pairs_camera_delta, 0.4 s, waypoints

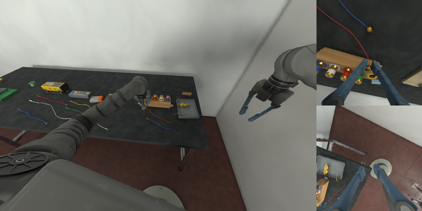R 418 43 492, 0 69 72, 45 64 -62, 28. L -99 -12 785, 1 38 93, -100 4 0, 12. Camera 628, 0 -70 -72

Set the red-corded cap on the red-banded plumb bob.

R: position x=+0 y=+0 z=+0 | L: position x=+20 y=-21 z=-7 rotation rx=+17.2 ry=+11.7 rz=+44.6 grip=-12
